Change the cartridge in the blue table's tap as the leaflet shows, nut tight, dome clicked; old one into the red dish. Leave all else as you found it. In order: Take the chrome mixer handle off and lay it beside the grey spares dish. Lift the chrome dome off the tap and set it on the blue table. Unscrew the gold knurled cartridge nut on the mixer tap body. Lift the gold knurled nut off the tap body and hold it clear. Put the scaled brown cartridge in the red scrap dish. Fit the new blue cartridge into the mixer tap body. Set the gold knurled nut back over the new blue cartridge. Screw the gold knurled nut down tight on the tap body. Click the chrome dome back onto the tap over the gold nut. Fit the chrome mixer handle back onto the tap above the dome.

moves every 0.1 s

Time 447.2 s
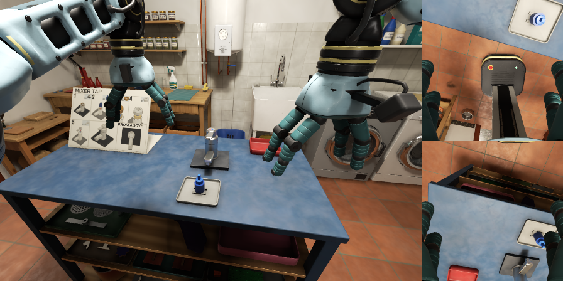C529 R540542307500600500401500489112t519434631i519566631m481566631r481434631e596508259 L458540344500600500599500511112t519566631i519434631m481434631r481566631e441517277 E494529

R499499499 L499500498
R499498499 L499498498e501500501
R499493498e499493501 L499493498e501495501
R500485498e500486501 L499485498e501487501
R500477498e499478501 L500477498e502481502
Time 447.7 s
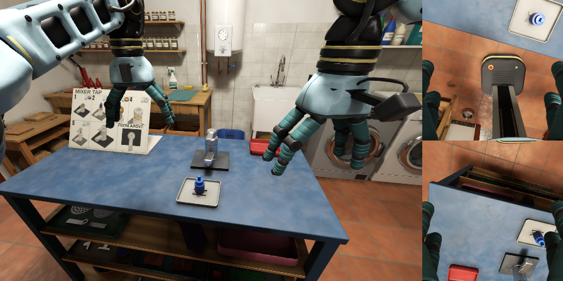C529 R540542307500600500401500489112t519434631i519566631m481566631r481434631e596508259 L458539344500600500599500511112t519566631i519434631m481434631r481566631e441517277 E494529

R500470499e498473501 L500470498e506479504
R499466499e497470501 L500466498e511481506
R499467499e497470501 L499468498e508478504
R499470499e498472501 L499472498e503476502
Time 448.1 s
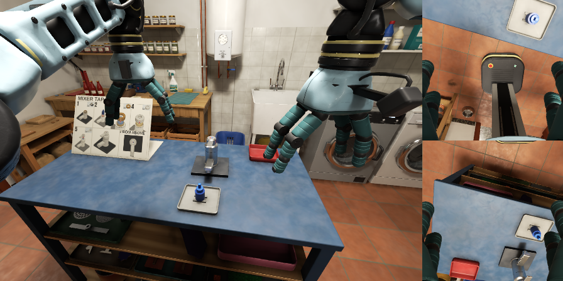C529 R540540307500600500401500489112t519434631i519566631m481566631r481434631e596508259 L458538344500600500599500511112t519566631i519434631m481434631r481566631e444518278 E494529

R499473499e499473501 L499474498e501475501
R499474498e500474501 L499474498e500475501
R499473498e499473501 L499473498e502476502
R499473498e500473501 L499474498e500474501
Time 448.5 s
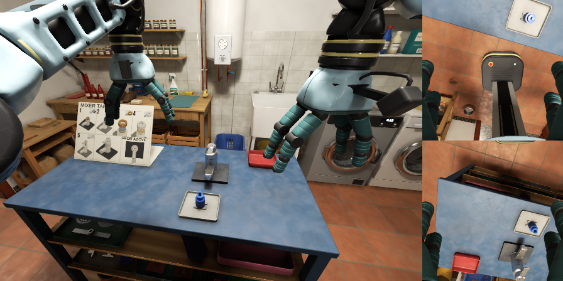C529 R540540307500600500401500489112t519434631i519566631m481566631r481434631e596508259 L458538344500600500599500511112t519566631i519434631m481434631r481566631e444518278 E494529

R499472499e499473501 L499473498e501475501
R499473499e499473501 L499473498e500474501
R499473499e500473501 L499473498e499473500
R500477499e501474501 L499477498e493468497
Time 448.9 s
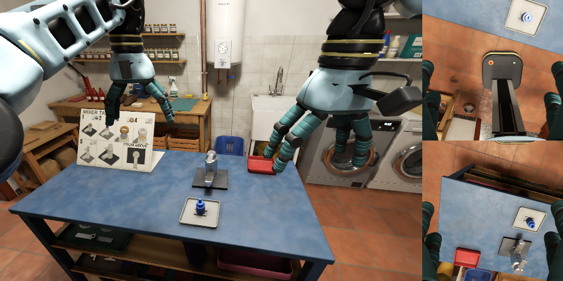C529 R540540307500600500401500489112t519434631i519566631m481566631r481434631e596508259 L458538344500600500599500511112t519566631i519434631m481434631r481566631e443518278 E494529

R500483499e502479502 L499483498e491472496
R499490498 Le494483498
R499496498
hold
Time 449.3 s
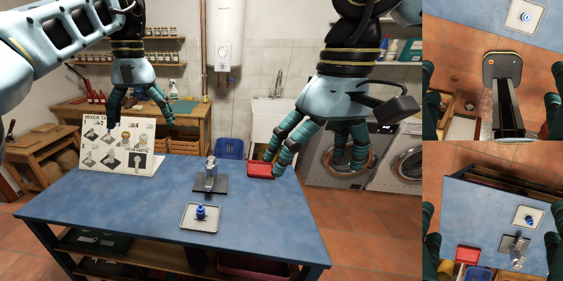C529 R540542307500600500401500489112t519434631i519566631m481566631r481434631e596508260 L458540345500600500599500511112t519566631i519434631m481434631r481566631e441517277 E494529

L499499498
hold
hold
hold
B506502496
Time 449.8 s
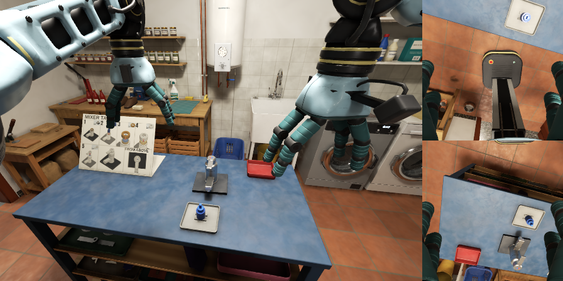C529 R540542307500600500401500489112t519434631i519566631m481566631r481434631e596508259 L458540344500600500599500511112t519566631i519434631m481434631r481566631e441517277 E494529

B514506491
B524510484
B533512478
B541515473
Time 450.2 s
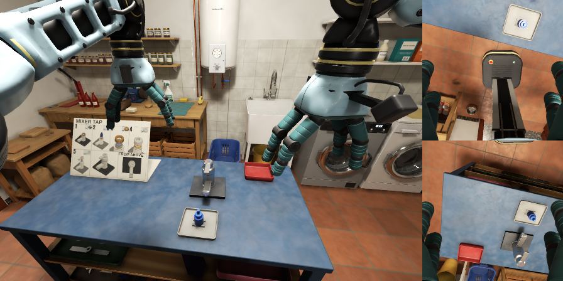C529 R540542308500600500401500489112t519434631i519566631m481566631r481434631e595508262 L458540345500600500599500511112t519566631i519434631m481434631r481566631e440517281 E494529

B547517470
B551519467
B554519465
B554520465
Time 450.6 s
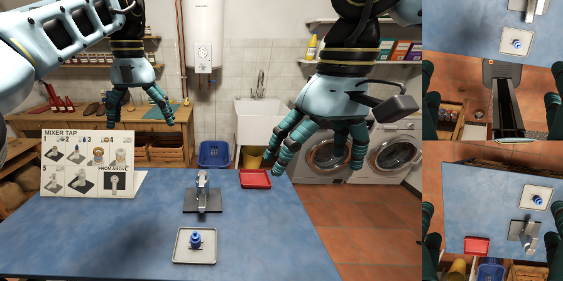C529 R540542307500600500401500489112t519434631i519566631m481566631r481434631e596508260 L458540345500600500599500511112t519566631i519434631m481434631r481566631e441517277 E494529

B553519466
B549518468
B544516471
B537514476
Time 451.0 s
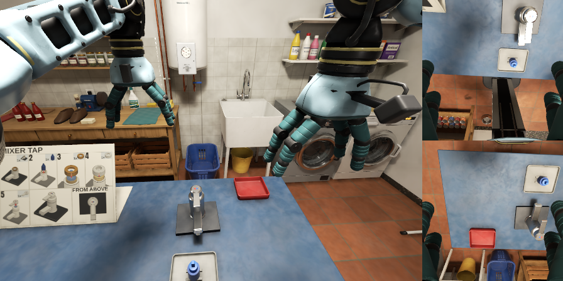C529 R540542307500600500401500489112t519434631i519566631m481566631r481434631e596508260 L458540344500600500599500511112t519566631i519434631m481434631r481566631e441517278 E494529

B529511481
B519507487
B510504493
hold
